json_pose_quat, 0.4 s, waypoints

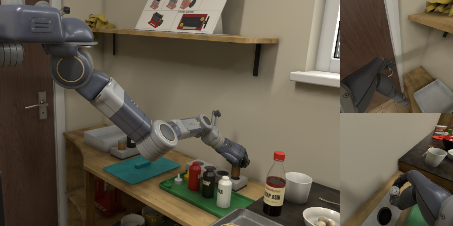R 702 -357 104, 55 16 -82, 28 -96 0, 28, tips 15 24 124, 24 67 125, 6 67 125, -10 43 56, -22 42 50. L 436 458 463, 47 -7 -88, -14 -99 0, 96, tips 15 12 123, 21 -106 124, 4 -106 125, -13 -107 122, -28 -104 102. Base. Camera -383 -975 602, 72 65 -25, 68 -73 5
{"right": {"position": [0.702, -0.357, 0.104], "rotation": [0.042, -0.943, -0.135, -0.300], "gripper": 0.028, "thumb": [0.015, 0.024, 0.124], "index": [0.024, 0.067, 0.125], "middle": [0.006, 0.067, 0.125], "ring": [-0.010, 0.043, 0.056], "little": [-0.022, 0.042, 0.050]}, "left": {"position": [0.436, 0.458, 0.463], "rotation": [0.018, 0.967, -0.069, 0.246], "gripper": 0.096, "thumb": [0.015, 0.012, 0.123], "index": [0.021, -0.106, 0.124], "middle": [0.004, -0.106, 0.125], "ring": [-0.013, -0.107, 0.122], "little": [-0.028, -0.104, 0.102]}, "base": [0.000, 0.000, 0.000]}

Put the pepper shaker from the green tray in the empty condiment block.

{"right": {"position": [0.703, -0.356, 0.091], "rotation": [0.032, -0.945, -0.133, -0.298], "gripper": 0.013, "thumb": [0.017, 0.038, 0.121], "index": [0.023, 0.059, 0.124], "middle": [0.006, 0.061, 0.123], "ring": [-0.010, 0.044, 0.056], "little": [-0.021, 0.041, 0.051]}}
